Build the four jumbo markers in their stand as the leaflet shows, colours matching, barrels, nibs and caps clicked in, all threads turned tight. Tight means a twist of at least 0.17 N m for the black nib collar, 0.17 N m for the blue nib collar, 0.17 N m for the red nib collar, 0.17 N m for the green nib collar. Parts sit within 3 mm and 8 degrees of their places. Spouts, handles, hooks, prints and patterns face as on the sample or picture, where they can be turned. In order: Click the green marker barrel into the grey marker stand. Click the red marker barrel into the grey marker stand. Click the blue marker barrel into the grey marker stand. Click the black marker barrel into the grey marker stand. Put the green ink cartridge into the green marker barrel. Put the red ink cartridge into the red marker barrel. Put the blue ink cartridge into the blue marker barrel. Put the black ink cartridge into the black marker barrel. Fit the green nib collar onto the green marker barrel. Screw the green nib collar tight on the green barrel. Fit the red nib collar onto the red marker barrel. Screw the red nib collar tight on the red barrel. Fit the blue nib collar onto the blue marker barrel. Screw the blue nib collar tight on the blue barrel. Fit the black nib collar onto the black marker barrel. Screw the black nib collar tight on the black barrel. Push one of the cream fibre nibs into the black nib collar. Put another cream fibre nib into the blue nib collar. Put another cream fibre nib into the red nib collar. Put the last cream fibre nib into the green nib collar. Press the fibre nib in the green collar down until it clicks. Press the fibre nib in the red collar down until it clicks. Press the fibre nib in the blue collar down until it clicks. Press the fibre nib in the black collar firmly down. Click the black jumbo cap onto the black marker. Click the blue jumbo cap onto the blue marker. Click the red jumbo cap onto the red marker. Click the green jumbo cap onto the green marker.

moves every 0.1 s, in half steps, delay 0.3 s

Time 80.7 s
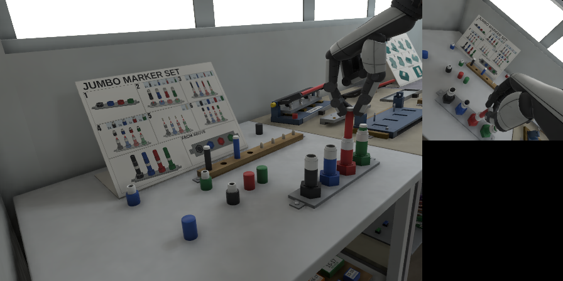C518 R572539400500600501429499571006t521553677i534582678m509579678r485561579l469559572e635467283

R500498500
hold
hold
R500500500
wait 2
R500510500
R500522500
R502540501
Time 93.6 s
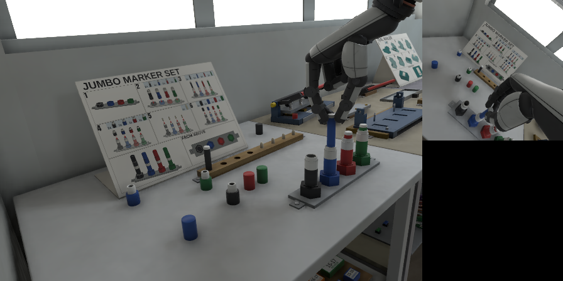C518 R558539390499600499429499571006t521553677i533581678m509580678r486561580l469560572e641468284

R500508500
R500522500
R500540500
R503550500
R503542500
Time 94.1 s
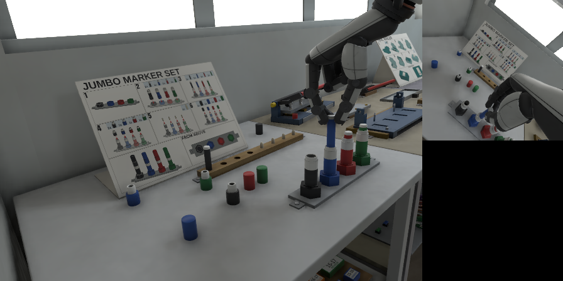C518 R558541390499600499429500571006t521553677i533581678m509580678r486561580l469560572e641467284

R502526501t499509497
R500512500t500510497i499494498
Rm499495498
hold
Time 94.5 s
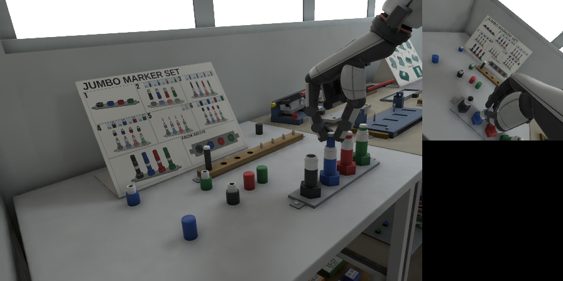C518 R558549390499600499429500571006t521553677i533581678m509580678r486561580l469560572e641467285

hold
Rt500508498i499496499m500497499
Rt500503499i500499499m500499499
Rt500499500i500501500m500501500
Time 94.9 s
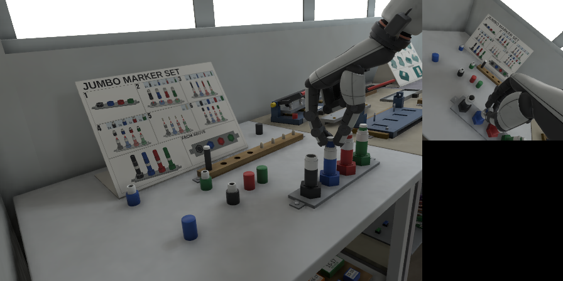C518 R558551390499600499429500571005t521553677i534581678m508580678r486561580l469560572e640467285

Rt500499500i500501500m500501500
Rt500498500i500502500m500502500
Rt500498500i500503500m500503500
Rt500494500i500505500m500506500r500499502l500499502
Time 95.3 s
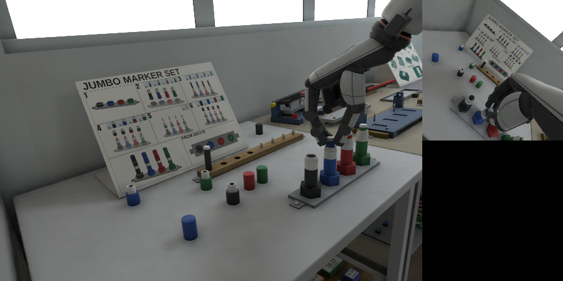C518 R558551390499600499429500571008t521552677i534582678m508581678r486561580l469560572e640467285

Rt501494500i500505500m500506500r501496505l500500504
Rr500497509l500498505
Rr500500506l501497508
Rr500500504
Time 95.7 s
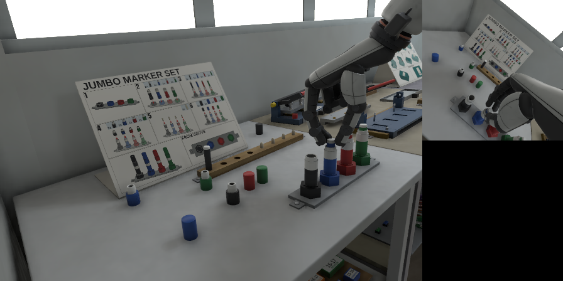C518 R558551390499600499429500571017t520547677i534586678m508586678r486560581l468559574e640467285

Rr500500503l501498504
Rr500499504l501500502
Rl501500502
Rr500500503
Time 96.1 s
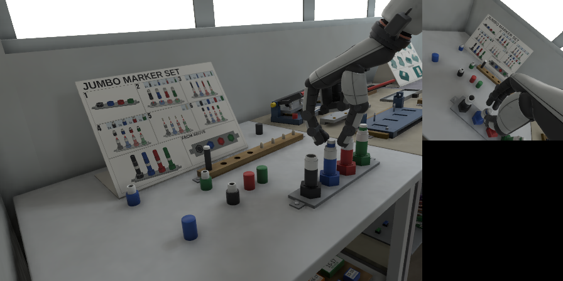C518 R558551390499600499429500571022t521545677i534589678m508589678r486557589l469556582e640467285

R502498501t500497500i500502500m501502500
R502488501t500496500i500504500m501504500
R499474502
R481462506500498500500
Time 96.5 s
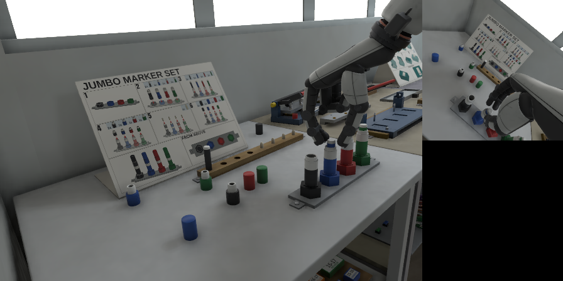C518 R558551390499600499429500571023t521545677i534589678m508589678r486557593l470556584e640467285

R459462514
R428476529500498500500
R401492538500496500500
R389504541500496500500
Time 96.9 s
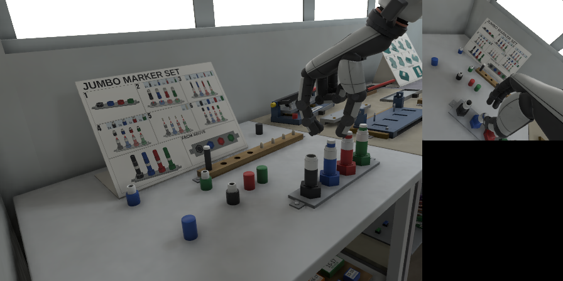C518 R555545391499600500429499570030t521541677i534592678m509593678r486557594l470556584e640467286

R387508540502496501500
R390510540502496501500
R389512541503494502500
R387514543
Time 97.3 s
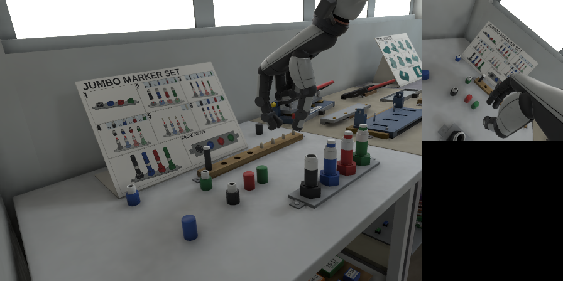C518 R533543399500600499427501568030t521541677i534592678m509593678r486557594l470556584e631463302

R391514541502496504500
R403516535502496504500
R421518528
R448516519502498504500
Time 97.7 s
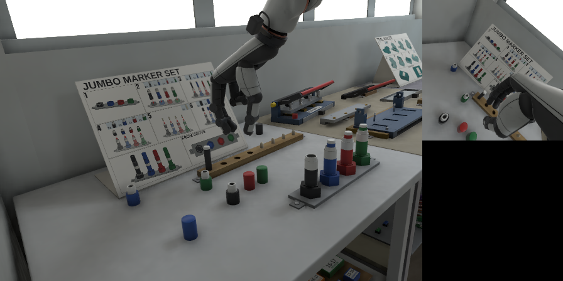C518 R509546408501600499425501566030t521541677i534592678m509593678r486557594l470556584e614464320

R474512511
R492504504
hold
R503498500
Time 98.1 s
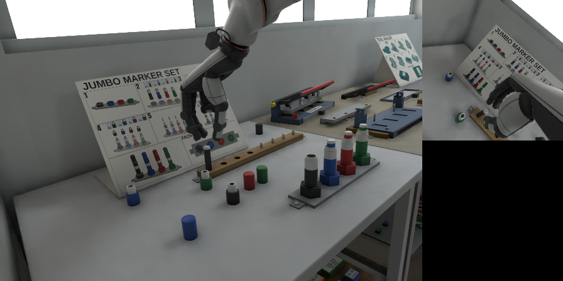C518 R493551414501600500423501564030t521541677i534593678m509593678r486557594l470556584e599470331

hold
hold
R503504500
R504512498
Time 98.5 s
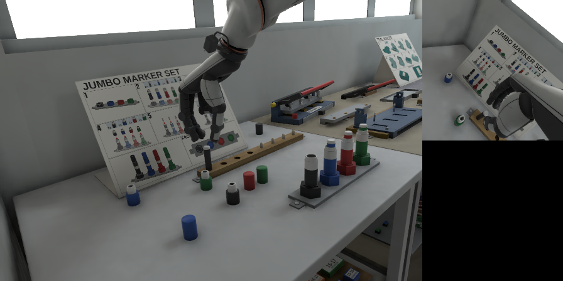C518 R492551414500600500423500564030t521541677i534593678m509593678r486557594l470556584e599470331

R504524498
R503530500
R503526500
R503516500
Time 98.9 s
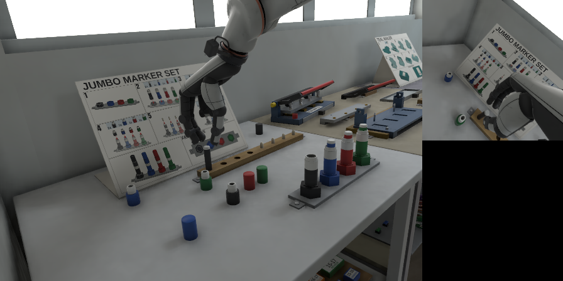C518 R492554414500600500423500564030t521541677i534593678m509593678r486557594l470556584e599470331

R504506498
hold
hold
R503498500
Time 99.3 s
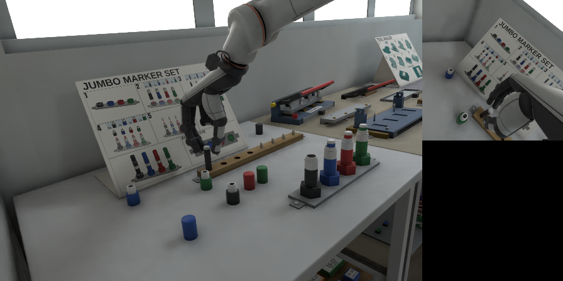C518 R492559414500600500423500564030t521541677i534593678m509593678r486557594l470556584e598471332

Rt500504500i500497500m500497500
Rt500506500i500494500m500494500
Rt500506500i500494500
Rt500505500i500494500m500494500
Rt500504500i500494500m500494500
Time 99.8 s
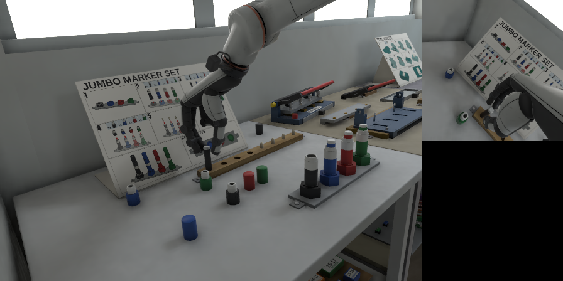C518 R492559414500600500423500564026t521543677i534591678m509591678r486557594l470556584e598471332

Rt500504500i500494500m500494500
Rt500505500i500494500m500494500
Rt500505500i500494500m500494500
Rt500502499i499498499m499498499
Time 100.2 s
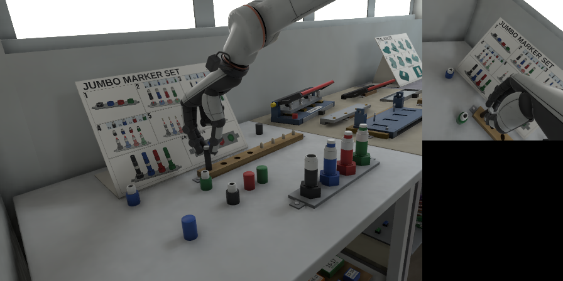C518 R492559414500600500423500564010t521550677i534582678m509582678r486557594l470556584e598471332

Rt500507497i499497498m499497497r500500498l500500499
Rt501512496i499496498m499496497r500500496l501500496
Rt501514496i499494498m500494498r500500496
Rm500494498r500500496l501501496
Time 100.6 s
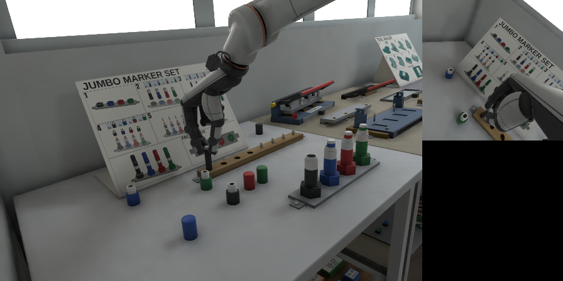C518 R492559414500600500423500564007t521551677i534579678m509579678r486557593l470556584e598471332

Rr500500496l501501496
Ri498493498r500501496
Rr500501496l500501497
Rr499501496l500501497
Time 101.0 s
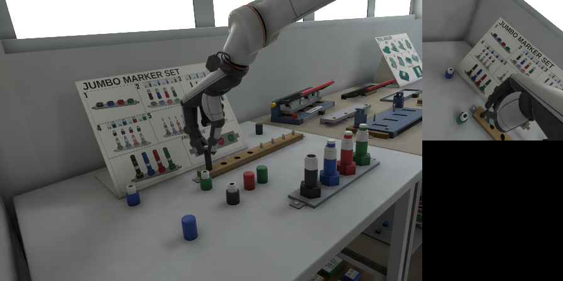C518 R492559414500600500423500564005t522553676i534579678m509579678r486557588l470556579e598471332

hold
Rr499501497l500501497
R504496498
hold
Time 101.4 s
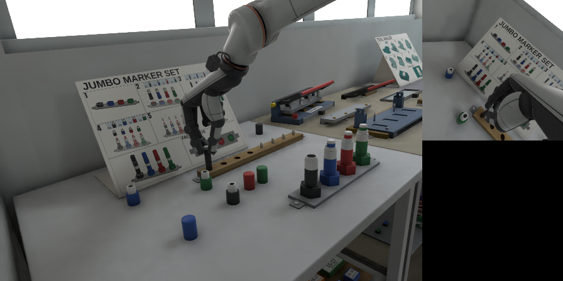C518 R492559414500600500423500564005t521552676i534579678m509579678r486558583l470558575e598471332

R504496498r500502499l500501499
hold
hold
R503488500r500502499
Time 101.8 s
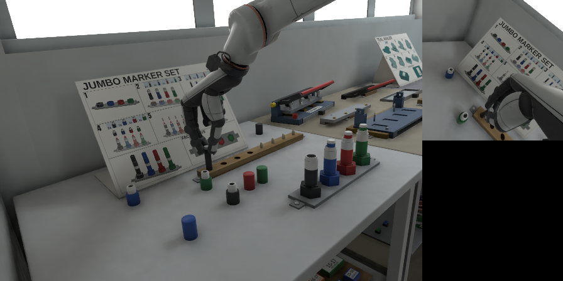C518 R492559414500600500423500564005t521552676i534579678m509579678r486559581l469559573e598471332

R504478498
R504466498
R505458496
R517448490501500498500
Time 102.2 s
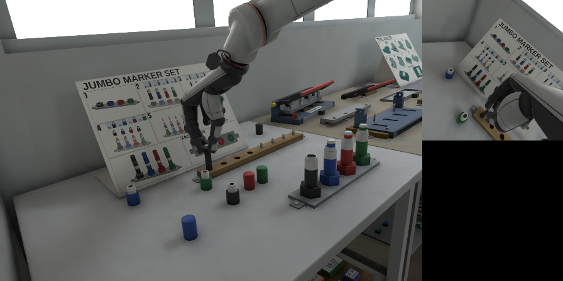C518 R492557414500600500423500564005t521552676i534579678m509579678r486561580l469560572e598471332

R536438479
R558434463
R578438453
R589448445
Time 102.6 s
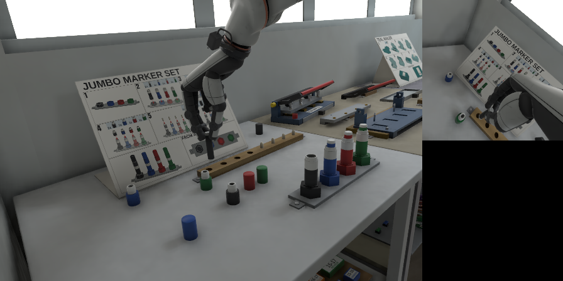C518 R495548413500600501423500564005t521552676i534579678m509579678r486561579l469560572e601469330

R596456442
R597464441
R600468438
R596474440
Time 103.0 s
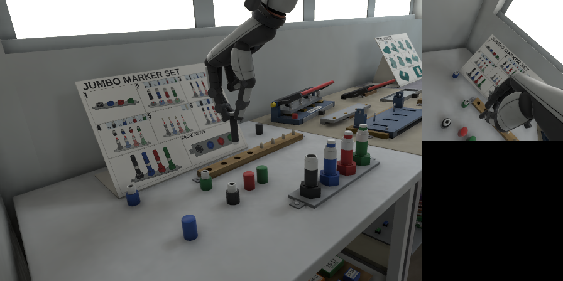C518 R514534400499600502423498564005t521552676i534579678m509579678r486561579l469560572e620463313

R588478446
R574486455
R559492465
R540500477
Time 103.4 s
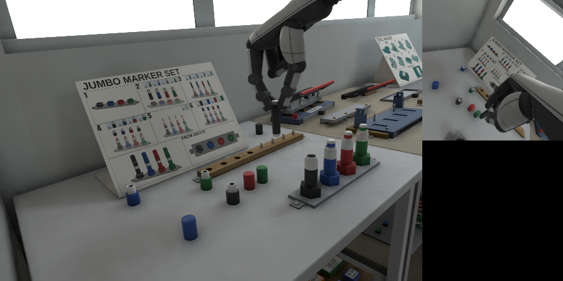C518 R535528387499600502423498564005t521552676i534579678m509579678r486561579l469560572e638464296

R522504487
R509504494
hold
R502500501
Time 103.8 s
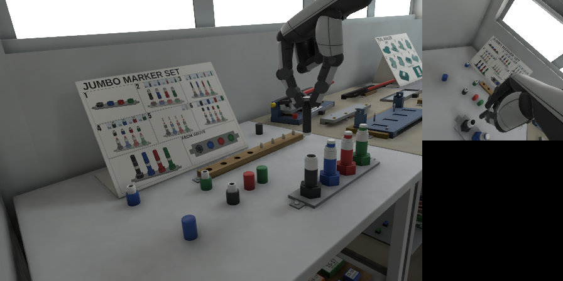C518 R544528382499600501423499564005t521552676i534579678m509579678r486561579l469560572e644467289

hold
hold
hold
hold
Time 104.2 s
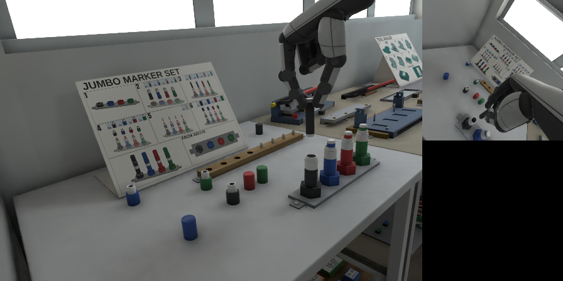C518 R544528381500600501423500564005t521552676i534579678m509579678r486561579l469560572e644467289

R500500500t500511496
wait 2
R502500501
hold
R501508498
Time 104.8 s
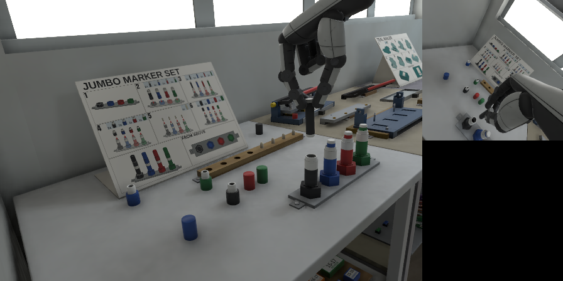C518 R544528381500600501423500564005t521552676i534578678m509579678r486561579l469560572e644467289

R503520492500500503500
R504532488
R504538488502500504500
R504538491
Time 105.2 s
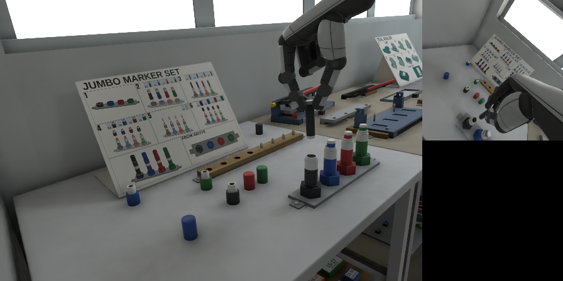C518 R544531381500600501423499564005t521552676i534578678m509579678r486561579l469560572e644467289

R504528495500500503500
R500514500
R502504501
hold
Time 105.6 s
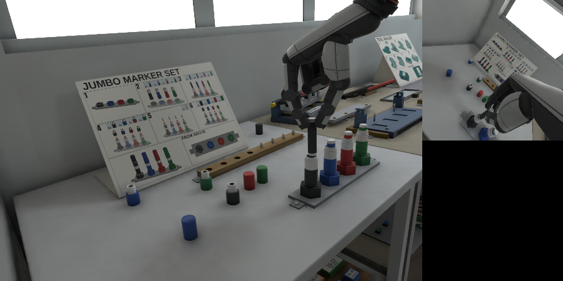C518 R544538379498600501423497564005t521552676i534578678m509579678r486561579l469560572e646468287

hold
hold
R500510500
R500524500
R500540500
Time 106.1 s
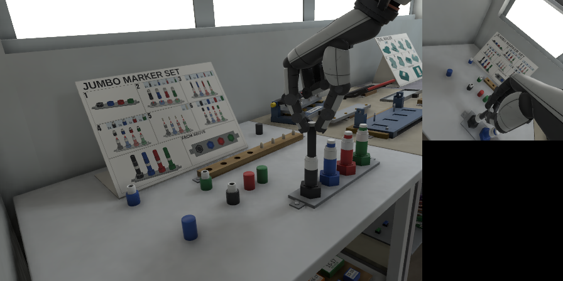C518 R544539379497600501423497564005t521552676i534578678m509579678r486561579l469560572e646468287

R502550501
R502542501
R503528500
R503512500
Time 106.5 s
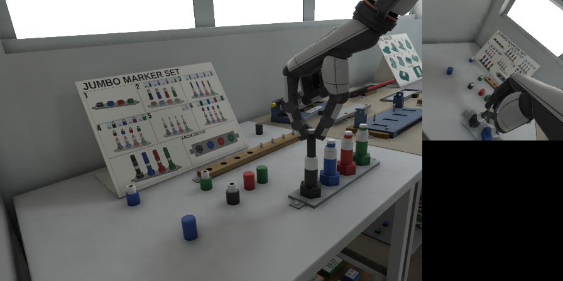C518 R544546379498600501423497564005t521552676i534578678m509579678r486561579l469560572e645467288

hold
hold
Rt501508498i499495498m500496498
Rt500503499i500498499m500498499
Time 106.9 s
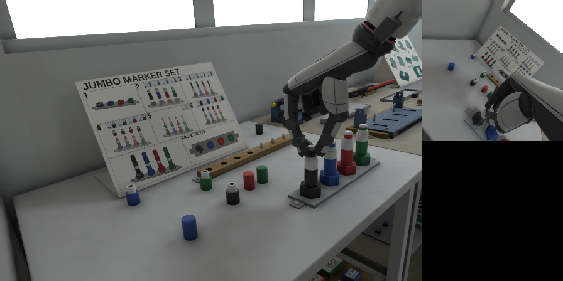C518 R544551379497600501423497564005t521552676i534578678m509579678r486561579l469560572e645467288

Rt500499500i500501500m500501500
Rt500499500i500502500
Rt500499500i500502500m500502500
Rt500498500i500502500m500503500
